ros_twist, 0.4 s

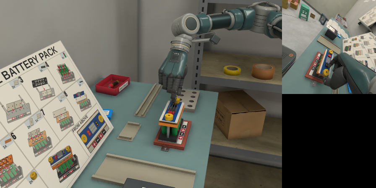R 455 -149 111, 0 -1 -100, 9 100 -1, 20, tips 15 22 124, 15 72 125, 6 43 74, -10 40 66, -22 39 59. Base. Camera 289 666 517, 30 -85 -44, -94 -33 0

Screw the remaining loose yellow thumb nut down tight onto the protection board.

twist: {linear: {x: -0.001, y: 0.001, z: 0.001}, angular: {x: 0.01, y: 0.01, z: 2.07}}
gripper: {position: 0.020}
thumb: {thumb_x: 0.000, thumb_y: 0.000, thumb_z: 0.000}
index: {index_x: 0.000, index_y: 0.000, index_z: 0.000}
middle: {middle_x: 0.000, middle_y: 0.000, middle_z: 0.000}
ring: {ring_x: 0.000, ring_y: 0.000, ring_z: 0.000}
little: {little_x: 0.000, little_y: 0.000, little_z: 0.000}
cmd_vel: {linear: {x: 0.000, y: 0.000}, angular: {z: 0.000}}
